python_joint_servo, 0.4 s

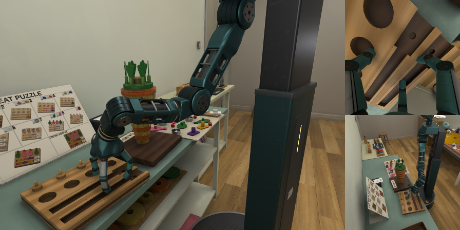R joints -83 30 71 -36 -85 -114, 204 482 793, -1 0 -100, -96 -27 1, 91, tips 0 -73 152, 38 22 152, -38 22 152. Torso joints 651. Base. Camera -355 741 1185, 69 -66 -30, -70 -72 -3
arm.servo_j([-1.447, 0.528, 1.238, -0.631, -1.477, -1.997])
arm.gripper.move(0.091)
arm.move_thumb(0.000, -0.073, 0.152)
arm.move_index(0.038, 0.022, 0.152)
arm.move_middle(-0.038, 0.022, 0.152)
torso.move(0.651)
base.move(0.000, 0.000, 0.000)

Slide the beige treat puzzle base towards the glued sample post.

arm.servo_j([-1.480, 0.447, 1.373, -0.638, -1.529, -2.027])
arm.gripper.move(0.075)
arm.move_thumb(0.001, -0.038, 0.152)
arm.move_index(0.024, 0.000, 0.145)
arm.move_middle(-0.031, 0.009, 0.150)
